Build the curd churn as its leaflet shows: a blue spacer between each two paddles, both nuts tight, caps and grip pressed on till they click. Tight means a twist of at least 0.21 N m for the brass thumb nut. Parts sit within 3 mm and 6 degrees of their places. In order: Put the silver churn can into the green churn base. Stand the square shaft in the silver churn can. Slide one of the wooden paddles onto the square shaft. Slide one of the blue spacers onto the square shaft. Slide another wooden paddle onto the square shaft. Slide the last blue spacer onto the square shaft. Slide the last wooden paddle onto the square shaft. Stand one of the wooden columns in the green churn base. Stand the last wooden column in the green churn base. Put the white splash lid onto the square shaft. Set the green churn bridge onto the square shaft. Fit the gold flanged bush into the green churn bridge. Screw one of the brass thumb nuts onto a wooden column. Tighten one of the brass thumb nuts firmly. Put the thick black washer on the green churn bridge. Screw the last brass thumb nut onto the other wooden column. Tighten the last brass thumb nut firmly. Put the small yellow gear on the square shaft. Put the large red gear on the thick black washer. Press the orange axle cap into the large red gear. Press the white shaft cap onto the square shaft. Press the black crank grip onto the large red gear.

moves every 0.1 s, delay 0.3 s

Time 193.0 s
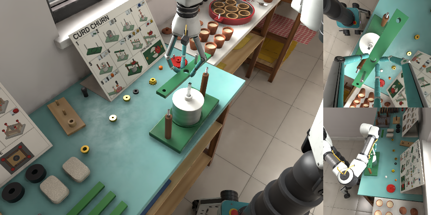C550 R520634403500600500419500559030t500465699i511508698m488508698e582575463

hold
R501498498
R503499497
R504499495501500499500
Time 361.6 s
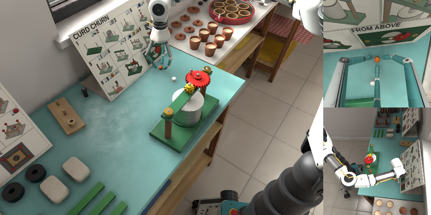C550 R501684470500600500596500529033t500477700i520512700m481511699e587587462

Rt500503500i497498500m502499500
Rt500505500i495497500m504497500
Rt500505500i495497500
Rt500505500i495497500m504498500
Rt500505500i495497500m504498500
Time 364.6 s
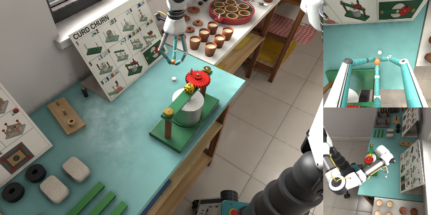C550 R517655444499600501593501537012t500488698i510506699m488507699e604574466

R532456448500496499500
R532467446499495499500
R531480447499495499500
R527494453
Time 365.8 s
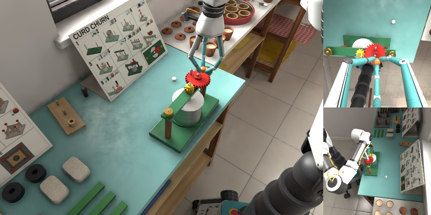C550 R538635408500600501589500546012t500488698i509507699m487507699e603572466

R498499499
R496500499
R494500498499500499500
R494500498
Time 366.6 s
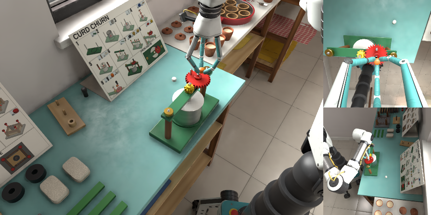C550 R536636408501600500589500546012t500488698i510507699m487507699e601573466

R499505498
R500506499
R501506499
R501506499
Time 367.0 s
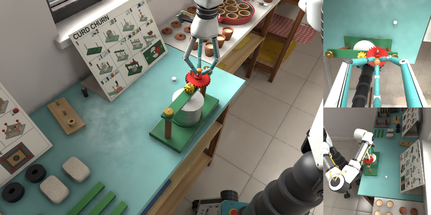C550 R534637408501600499589499546012t500488698i510507699m487507699e600574466

hold
Rt499513496m523489490
hold
hold
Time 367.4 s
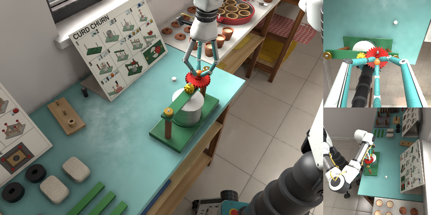C550 R534639408501600500589499546012t500488698i510507699m488507699e600574466

Rt499516494i477489490m527485487
R501501498t499523490i469485485m534481481
R501504498t499524490i468484484m535480480
R501506498t499523490m536480480
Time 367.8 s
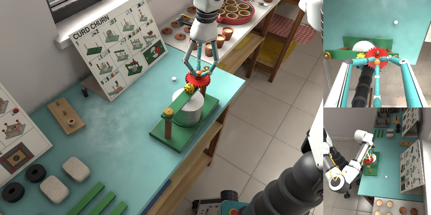C550 R534639408501600500589500546012t500488699i510507699m488507699e600574466

R501507499t499523491m534480481
R501508499t499522491i467485484
R501511499t499522491
R501512499t500524490i468481484m532480484
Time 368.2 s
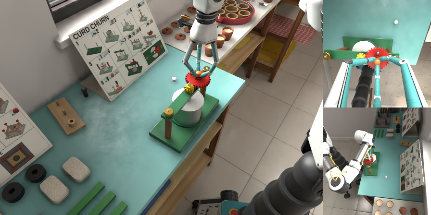C550 R534640408500600500589500546011t500490698i510506698m489508698e600575466

R500499499
hold
hold
hold
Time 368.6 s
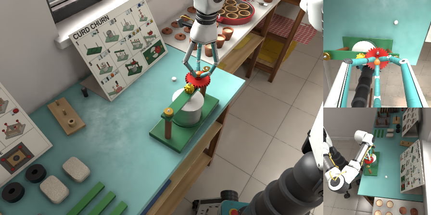C550 R534641408500600500589500546011t500489698i509505698m488507698e600575466

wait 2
R501499498t500517494i477487490m524486490
Rt500505499i493496498m507496498
Rt500499500i501500500m499500500
R501500498t500499500i501500500m499500500
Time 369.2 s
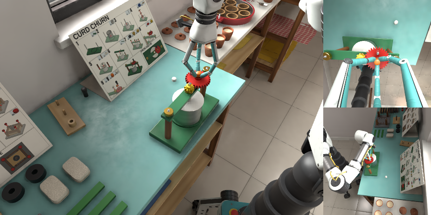C550 R534640408501600500589499546011t500489698i510505698m488508698e600575466

Rt500499500i501501500m499501500
Rt500498500i501501500m498501500
Rt500494500i505503500m496502500
Rt500494500i506504500m496502500
Rt500495500
Rt500498501
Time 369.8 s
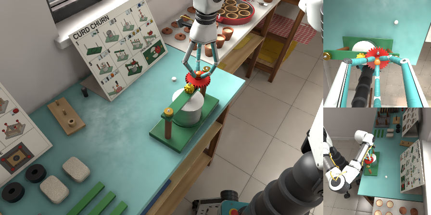C550 R534640408501600500589500546017t500486699i513507699m486509699e600575466

R501496499t500499501
R501487499
R500478501
R498473506i500500501
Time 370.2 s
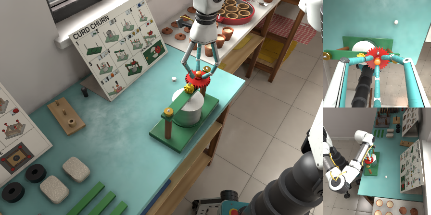C550 R534641408501600500589500546030t500479699i518511699m482511699e600575466

R494476514t500499500i501500501m499500501
R490486525
R486498534
R483514541
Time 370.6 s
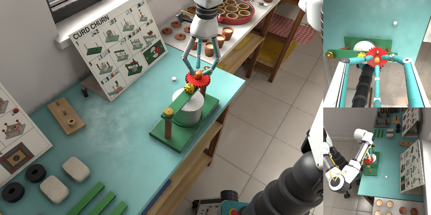C550 R534635409501600500589500546030t500479700i519511700m482511699e600574466

R482528545t500499500i500501500
R482539546
R482545545
R483549543501500501500
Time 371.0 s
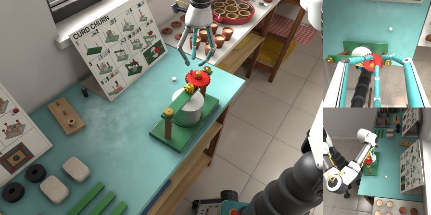C550 R530634418501600499589500546032t500478700i519511700m481511700e603572466

R484551541i501500500m499500500
R485554538
R486555536
R488557532
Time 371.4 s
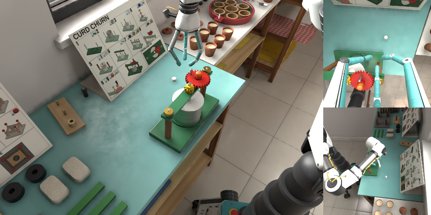C550 R524647432501600499589499546032t500477700i519512700m481511700e605573466

R489555528
R493548519
R496538512
R499524505
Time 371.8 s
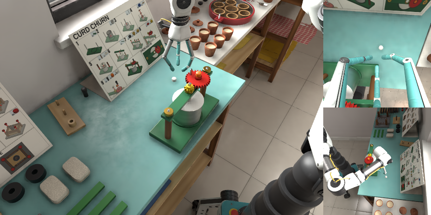C550 R518667446501600499589499546033t500477700i520512700m480511700e602578465

hold
hold
hold
hold
